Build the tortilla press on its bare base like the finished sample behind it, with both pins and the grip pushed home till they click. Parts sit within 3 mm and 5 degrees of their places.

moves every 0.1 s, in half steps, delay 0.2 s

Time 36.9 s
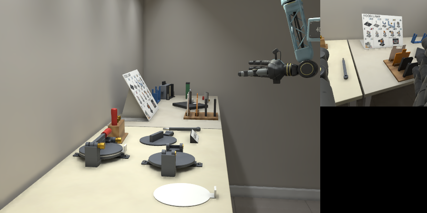C511 R613544701413507549549493587153t500408676i530590678m500590678r470590678e650426680

hold
R500504500
R500516500e500516500
R499532498e500532500
R499546498e501546502
R500548500e501550502
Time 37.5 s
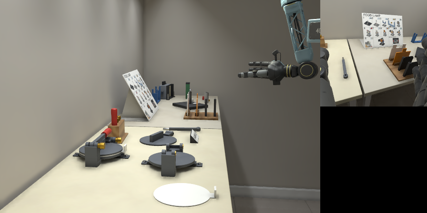C511 R613546701413507549549493587153t500408676i530590678m500590678r470590678e650427680

R500550500e501550502
R500544500e500544500
R500540500e500540500
R502538499e500538500
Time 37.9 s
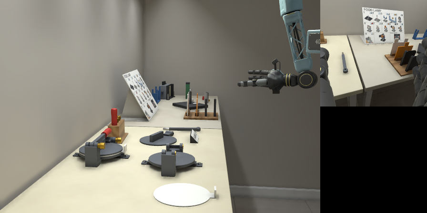C511 R613557701413507549549493587153t500408676i530590678m500590678r470590678e650438681

R501538497e500540500
R500536500e499536498
R500530500e499530496
R500518500e499518496
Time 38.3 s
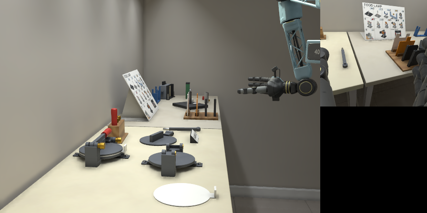C511 R613565701413507549549493587153t500408676i530590678m500590678r470590678e650447681

hold
hold
hold
hold
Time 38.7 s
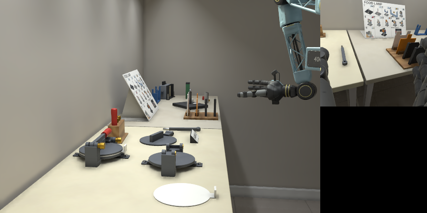C511 R613568701413507549549493587153t500408676i530590678m500590678r470590678e650451680

hold
Ri500503499r500503499
Ri500513494r500513494
Ri500520490r500520490
Ri500527483r500527483
Ri500521485r500521485
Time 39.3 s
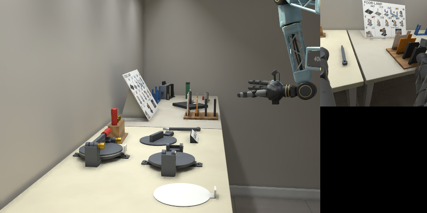C511 R613569701413507549549493587153t500408676i530598675m500590678r470598675e650451680

Ri500513490r500513490
Ri500507494r500507494
hold
R499500498i500501499r500501499
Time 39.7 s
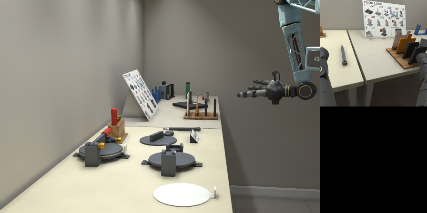C511 R613569701413507549549493587153t500407676i530623658m500590678r470623658e650451680

R494500485499498496500t500504500m500497500
R486504463496496489500t500507500m500493500
R472506436493494481500t500510500m500490500
R459508413488490474500t500510499m500490499
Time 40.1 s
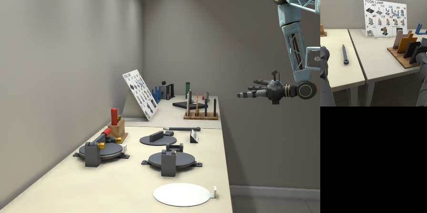C511 R612569699413509548548493588153t500410676i530625657m500588678r470625657e649450680

R447508404486488469500t500509499m500490499
R435508407487488464500t500508500m500490500
R425508413485488465500t500507500m500490500
R416510418485488465500t500506500m500490500
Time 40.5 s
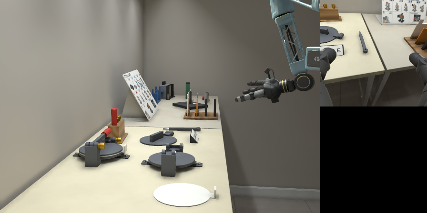C511 R603571681414530541540491591129t500422676i530625657m500574678r470625657e637442674

R414508423485488465500t500507500m500489500
R411508422486488467500t500507499m500489500
R416508418488488468500t500508499m500489500
R419508415489488470500t500508500m500489500
